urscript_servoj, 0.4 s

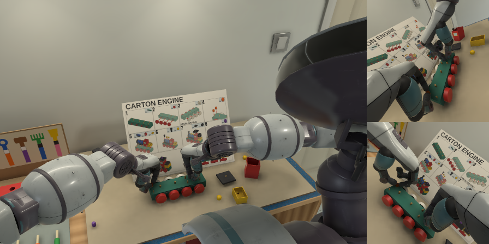R joints 97 34 -83 121 37 -82 72, 645 31 67, -1 0 -100, 97 24 -1, 0, tips 20 46 152, 26 62 154, 9 55 85. L joints 102 64 -90 117 68 -39 15, 661 182 51, 4 -7 -100, -71 70 -7, 0, tips 24 -43 133, 27 -69 135, 9 -55 87. Torso joints 419. Base. Camera -66 326 822, 78 -28 -56, -33 -94 2
servoj([1.6959, 0.6008, -1.4566, 2.1037, 0.6490, -1.4303, 1.2589]) # right
rq_move(255) # right
set_thumb([0.020, 0.046, 0.152]) # right
set_index([0.026, 0.062, 0.154]) # right
set_middle([0.009, 0.055, 0.085]) # right
servoj([1.7722, 1.1188, -1.5686, 2.0501, 1.1782, -0.6866, 0.2549]) # left
rq_move(255) # left
set_thumb([0.024, -0.043, 0.133]) # left
set_index([0.027, -0.069, 0.135]) # left
set_middle([0.009, -0.055, 0.087]) # left
set_torso([0.419])
set_base([0.000, 0.000, 0.0000])

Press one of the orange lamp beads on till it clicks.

servoj([1.6946, 0.6012, -1.4581, 2.1037, 0.6456, -1.4293, 1.2593]) # right
set_thumb([0.021, 0.049, 0.152]) # right
set_index([0.026, 0.064, 0.154]) # right
set_middle([0.009, 0.055, 0.084]) # right
servoj([1.7752, 1.1201, -1.5659, 2.0527, 1.1825, -0.6909, 0.2540]) # left
set_thumb([0.025, -0.047, 0.131]) # left
set_index([0.028, -0.064, 0.133]) # left
set_middle([0.009, -0.055, 0.081]) # left
set_base([0.000, 0.000, -0.0001])
